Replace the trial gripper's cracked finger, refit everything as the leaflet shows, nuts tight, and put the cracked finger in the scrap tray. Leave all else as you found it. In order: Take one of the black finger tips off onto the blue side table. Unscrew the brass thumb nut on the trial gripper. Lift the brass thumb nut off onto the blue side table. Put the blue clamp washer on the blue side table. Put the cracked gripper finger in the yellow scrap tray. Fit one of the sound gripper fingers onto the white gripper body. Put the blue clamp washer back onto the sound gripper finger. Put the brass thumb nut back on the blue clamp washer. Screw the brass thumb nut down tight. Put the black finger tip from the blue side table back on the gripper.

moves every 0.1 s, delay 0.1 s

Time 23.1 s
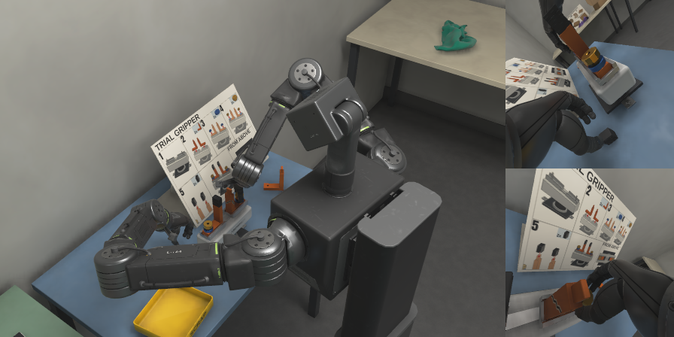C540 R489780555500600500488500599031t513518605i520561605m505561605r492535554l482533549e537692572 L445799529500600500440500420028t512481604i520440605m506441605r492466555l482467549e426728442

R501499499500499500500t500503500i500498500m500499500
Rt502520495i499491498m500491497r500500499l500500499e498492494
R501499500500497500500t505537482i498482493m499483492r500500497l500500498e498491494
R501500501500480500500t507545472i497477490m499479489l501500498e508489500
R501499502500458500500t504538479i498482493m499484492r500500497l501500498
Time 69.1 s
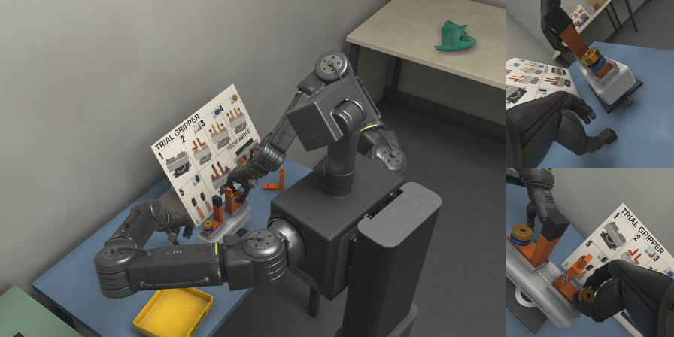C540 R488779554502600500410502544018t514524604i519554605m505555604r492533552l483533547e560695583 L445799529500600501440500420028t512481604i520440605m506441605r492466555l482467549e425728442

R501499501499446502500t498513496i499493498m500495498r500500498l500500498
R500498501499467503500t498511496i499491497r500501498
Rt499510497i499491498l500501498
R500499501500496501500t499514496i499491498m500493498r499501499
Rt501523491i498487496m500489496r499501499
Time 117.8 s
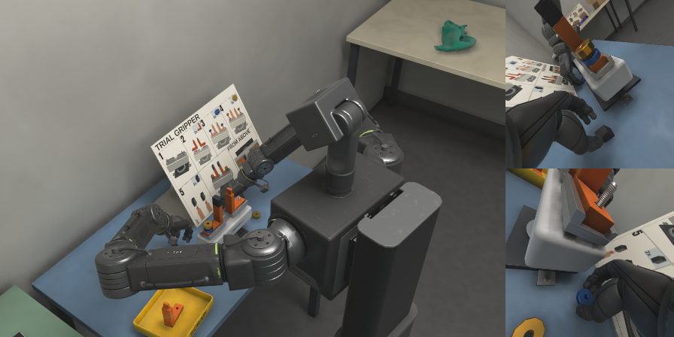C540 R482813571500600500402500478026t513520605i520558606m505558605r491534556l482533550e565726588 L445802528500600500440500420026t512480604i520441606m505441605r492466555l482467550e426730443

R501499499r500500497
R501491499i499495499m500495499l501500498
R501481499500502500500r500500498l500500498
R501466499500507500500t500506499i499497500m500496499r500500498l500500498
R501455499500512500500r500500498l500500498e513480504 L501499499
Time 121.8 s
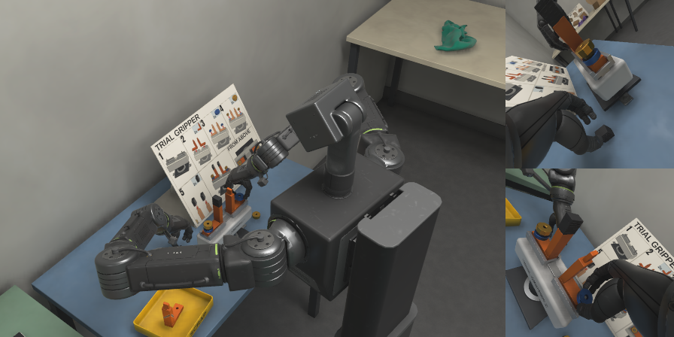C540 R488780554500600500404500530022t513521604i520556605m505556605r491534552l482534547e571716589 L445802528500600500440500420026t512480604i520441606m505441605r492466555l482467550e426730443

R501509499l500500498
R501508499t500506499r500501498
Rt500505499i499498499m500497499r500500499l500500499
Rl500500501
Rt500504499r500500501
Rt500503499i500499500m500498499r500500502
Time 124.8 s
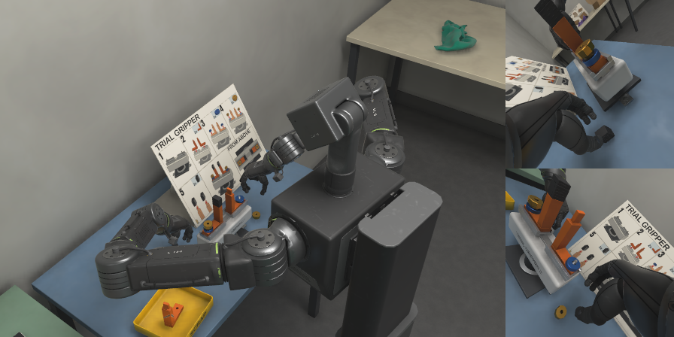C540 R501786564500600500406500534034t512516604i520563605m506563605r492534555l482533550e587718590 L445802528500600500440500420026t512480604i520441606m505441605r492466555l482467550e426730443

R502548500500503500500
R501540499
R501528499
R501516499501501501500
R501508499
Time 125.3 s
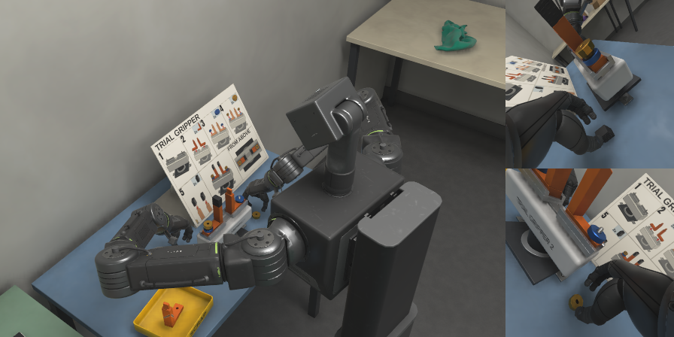C540 R501804564500600499407501537034t512516604i520563605m506563605r492534555l482533550e584728589 L445802528500600500440500420026t512480604i520441606m505441605r492466555l482467550e426729443

hold
hold
hold
R501507501
R501514502
R501519502
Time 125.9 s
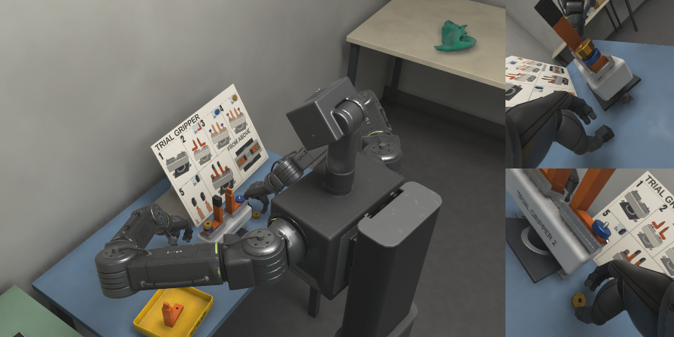C540 R501806564500600500407500538034t512516604i520563605m506563605r492534555l482533550e584730589 L445802528500600500440500420026t512480604i520441606m505441605r492466555l482467550e426729443

R500518500500500500500
R501512499
hold
hold
hold
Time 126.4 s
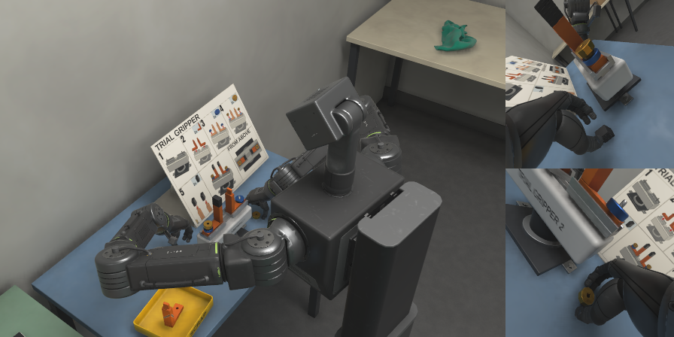C540 R501813565500600500407500538034t512516604i520563605m506563605r492534555l482533550e583734588 L445802528500600500440500420026t512480604i520441606m505441605r492466555l482467550e426729443

R500500500t500503500i500498500m500498500
Rt500505500i500496500m500495500
Rt500505500
Rt500505500i500496500m500495500
Rt500504500i500496500
Rt500502499i500501500m500499500
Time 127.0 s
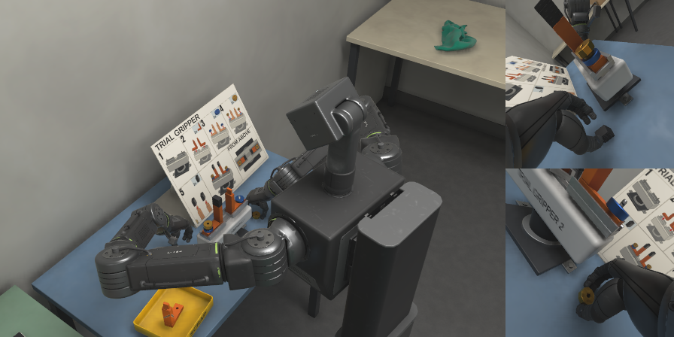C540 R501813565500600500407500538026t512520605i520559605m506558605r492534555l482533550e583734588 L445802528500600500440500420026t512480604i520441606m505441605r492466555l482467550e426729443

Rt501507498i500499500m500498499r500500499l500500499
Rt501511497i500497499m499496498r500500497l501500498
R501498499m499495498
R501490499l501501498
R501479499m500494498r500500498l501500498e501485503
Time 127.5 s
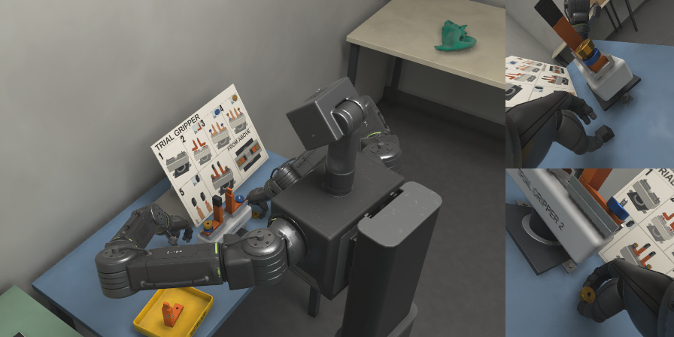C540 R501813565500600500407500538021t513523604i520557605m505557605r492534553l482533548e583735588 L445802528500600500440500420026t512480604i520441606m505441605r492466555l482467550e426729443

R501465500t500504499i499499500m500496499r500500498l500500498
R500454499r500500498l500500498
R499447498t500506499i499498500r500500498l500500498
R498446497t500507499m500495499r500500498
R496454495500497500500t500508498i500496499m500495498r500501498l500501498e500473501
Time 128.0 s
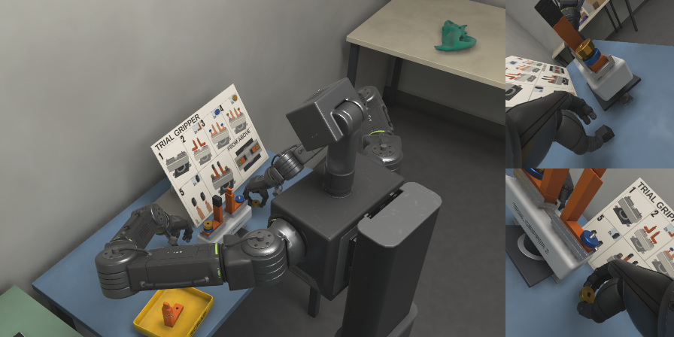C540 R501798565500600500407500538022t513523604i519557605m505557605r492534550l482533545e585726589 L445802528500600500440500420026t512480604i520441606m505441605r492466555l482467550e426730443

R493465493500493500500
R491475491500487500500t499509498i500496499m500494498r500501499
R490481490500482500500r500501499l500501499
R489483489500478500500t499508499i500497500m500495499
R487485487499477500500t500506499i500498500r499501499
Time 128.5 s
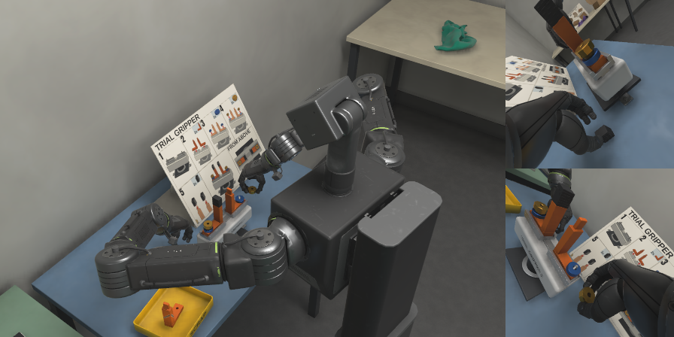C540 R498782562500600500403500525021t512523604i520556605m505556605r492535548l482534543e585716590 L445802528500600500440500420026t512480604i520441606m505441605r492466555l482467550e426729443

R486486486499477500500
R485487486500478500500t501507498l500500501
R486488487500478500500t501508498e481483497
R488490488500479500500e483484497
R491495490500485500500i499497499e486491498
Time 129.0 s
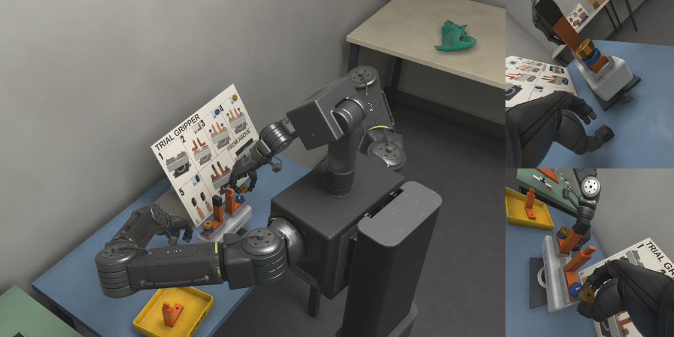C540 R491777557500600500400500490021t512523604i520556605m505556605r491536547l482535543e579709589 L445802528500600500440500420026t512480604i520441606m505441605r492466555l482467550e426729443

R494501493500492501500t500509498m500494498l500500499e490498499
R498504497t500508498
R500504499t500506499i500498500m500495499
R501502499l501500501
R501501499m500496498r500500501
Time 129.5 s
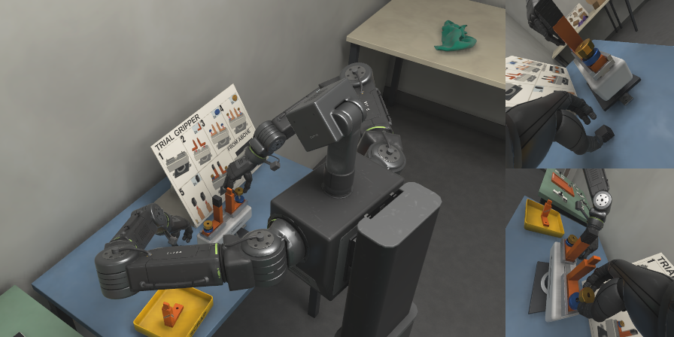C540 R488777554500600500403500477021t512523604i519556605m505556605r491536547l481535543e575707589 L445802528500600500440500420026t512480604i520441606m505441605r492466555l482467550e426730443

Ri500499499
Rt500505499m500497499r500500501
Rt500504499r500499501l500499501
Rt500506499m500496499
Rm500495498
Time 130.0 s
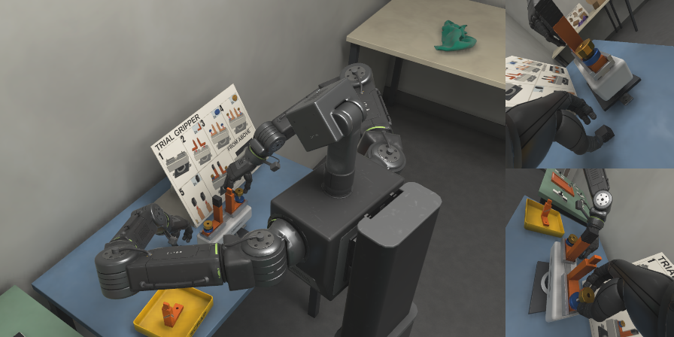C540 R488777554500600500403500477022t512522605i520556605m505556605r491535548l482535544e575708589 L445802528500600500440500420026t512480604i520441606m505441605r492466555l482467550e426730443

Rt500507498i500498500r500501500
R501502499m500495498
R501504499l501501499
R501506499r500500499
R501506499
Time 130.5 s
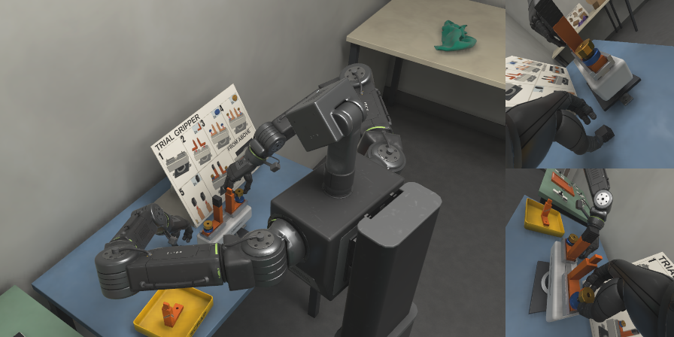C540 R488778554500600500403500477021t512522604i520556605m505556605r491536549l482534544e575708589 L445802528500600500440500420026t512480604i520441606m505441605r492466555l482467550e426730443

hold
R501502499
R501500499
hold
hold
R501500499500507499500t501512498i499495499m500493498
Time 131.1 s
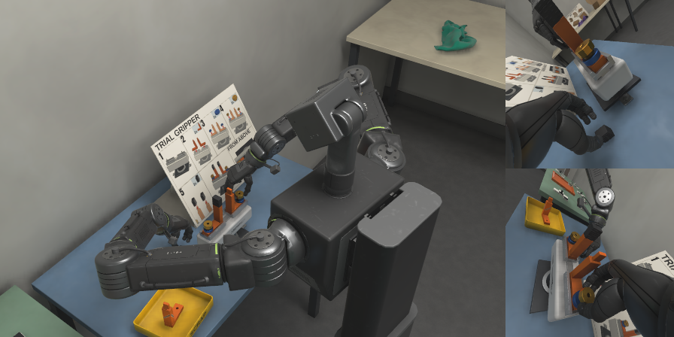C540 R489780554500600500403500477021t512522604i520556605m505556605r491535548l482535544e575709589 L445802528500600500440500420026t512480604i520441606m505441605r492466555l482467550e426730443

R501500499500517499500t502516496i499493498m500491497
R502500499500534499500
R501500499500549500500t502514496m499492497r500501499l500500499
R501500500501559501500t502512497i499495499e472516498
R501499499501563501500t502510498i499496499m499493498e454499492
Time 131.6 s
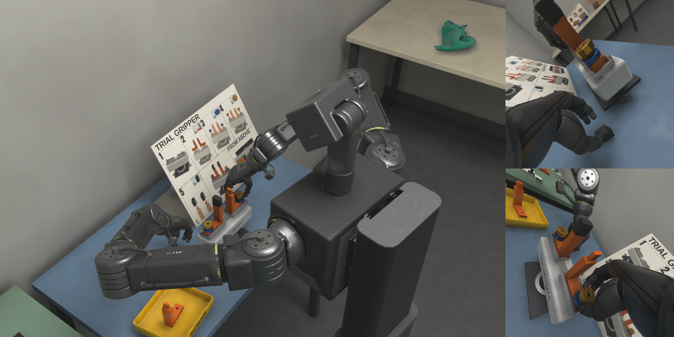C540 R489780554502600500401502511020t512524604i520555605m506557605r491536548l482535543e573713589 L445802528500600500440500420026t512480604i520441606m505441605r492466555l482467550e426730443

R501499499501563501500t502508498e441477484
R500500498501563500500t501507498i499497499m500494498e429449470
R501500499501563500500t501505499m500495499l500500501e425435453
R502499500502560499500t501504500i499498500r500499501e433440447
R502498500502542499500t502508498i499496499m500492497e457462460
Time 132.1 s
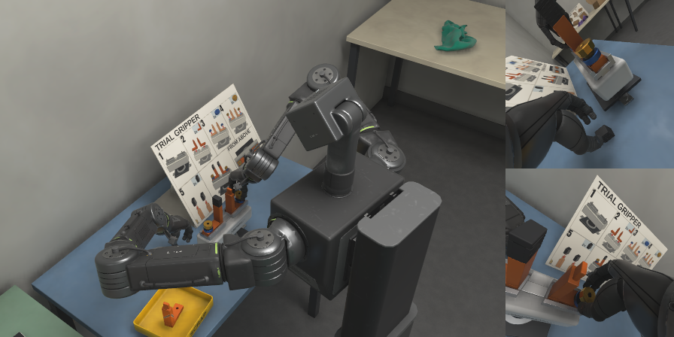C540 R488780554500600498452502587020t512523604i520556605m505557605r491536547l482535543e548701581 L445802528500600500440500420026t512480604i520441606m505441605r492466555l482467550e426730443

R502498500502522499500t502511497i499494499m500490496
Rt501508498i500495499m500493497r500500499
Rt501505499i500497499m500494498
Rt500504499i500498499m500495498r500500501
Rt500503499i500499500m500497499r500500501
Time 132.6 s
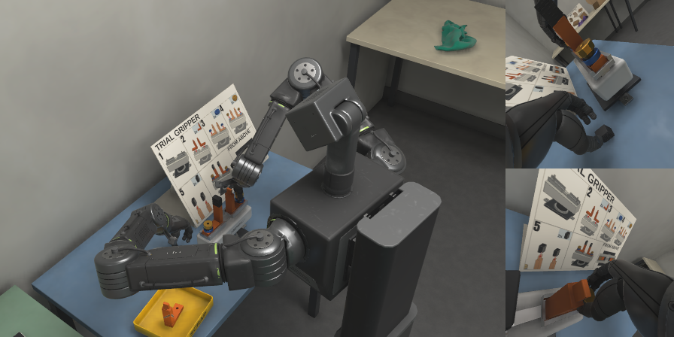C540 R488780554500600500487500599021t513523605i520556605m506557605r492535548l482535544e537692571 L445802528500600500440500420026t512480604i520441606m505441605r492466555l482467550e426730443

R501499500500498500500t500501500i500499500m500499500e500496498
R501498500500493500500t500499500i499500500m499500500r500500499e501490496
R501498500500474500500i500501500m500501500e511483499
R501499500500454500500t500499500i500502500m500502500
R502500500499439500500t500498500i500503500m500503500e548506532
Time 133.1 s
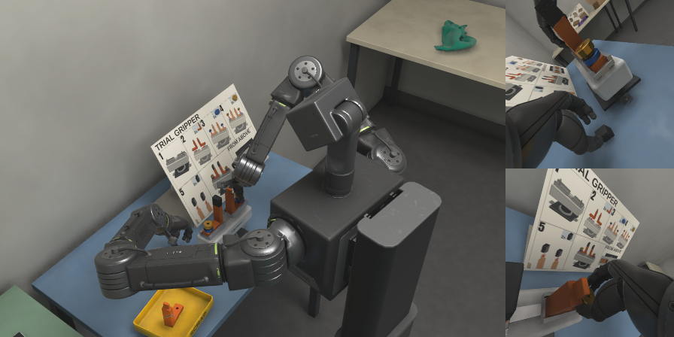C540 R488779554500600500476500597023t513521605i520557605m506558606r492535548l482535544e538688570 L445802528500600501440500420026t512480604i520441606m505441605r492466555l482467550e426730443

R503500500499434500500t500496500i500503500m500504500e564529546
R503500501499433501500m500502500r500500501l500500501e571543546
R502499502500433501500r500500503l500499503e566538534
R502499501500435501500t500499500i500501500m500500499r500499503e552526521
R502499500499439501500r500497503l501499504
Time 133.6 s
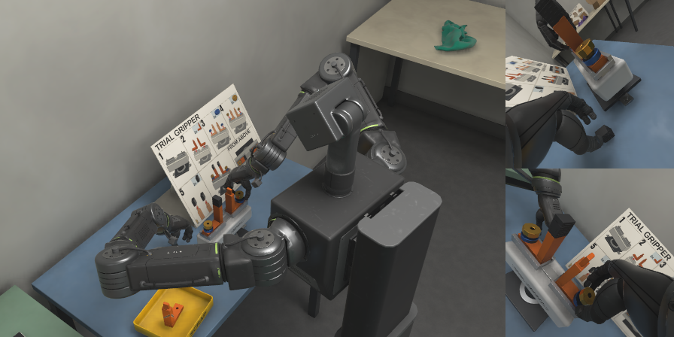C540 R489780554502600500406502535031t513517605i520560605m506561606r492535549l481535545e562697585 L445802528500600500440500420026t512480604i520441606m505441605r492466555l482467550e426730443

R500498500499455503500r500498503l501499503
R498497501499476503500r500499503
hold
Rl500500501
Rr500501501
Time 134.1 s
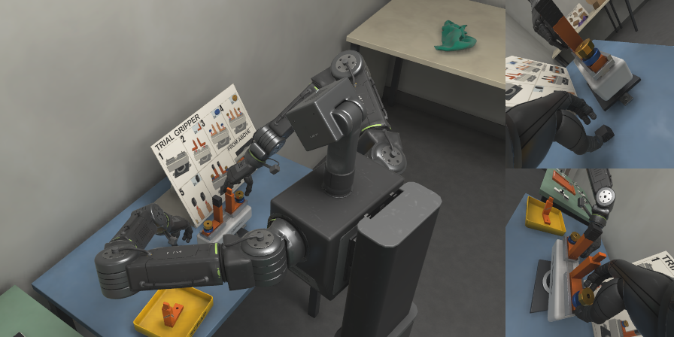C540 R488779554500600500403501476031t513517605i520561605m506561605r492533554l482533549e568695585 L445802528500600500440500420026t512480604i520441606m505441605r492466555l482467550e426730443

Rt500502500i500499500m500499500r500501502
Rt500506500i500495500m500496500e500504501
hold
R501500500500501500500i500496500m500496500e503509503
R501500499500502500500t500510497i500497499m499497499r500500499e504511504
